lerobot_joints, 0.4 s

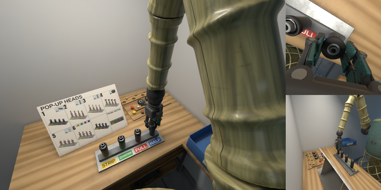R joints 148 -2 -6 134 18 -15 143, 527 -257 136, 0 0 -100, 28 -96 0, 49. Torso joints 653. Base. Camera 129 -33 713, 72 -30 -63, -38 -93 0
{"j1.pos": 148.0, "j2.pos": -1.7, "j3.pos": -5.9, "j4.pos": 134.0, "j5.pos": 17.7, "j6.pos": -14.9, "j7.pos": 142.7, "grip.pos": 43, "t1.pos": 652.8, "forward.pos": 0.0, "left.pos": 0.0, "turn_left.pos": 0.0}

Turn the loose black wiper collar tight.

{"j1.pos": 147.8, "j2.pos": -5.1, "j3.pos": -8.1, "j4.pos": 133.9, "j5.pos": 30.9, "j6.pos": -16.9, "j7.pos": 150.3, "grip.pos": 55, "t1.pos": 652.4, "forward.pos": -0.1, "left.pos": 0.0, "turn_left.pos": 0.0}
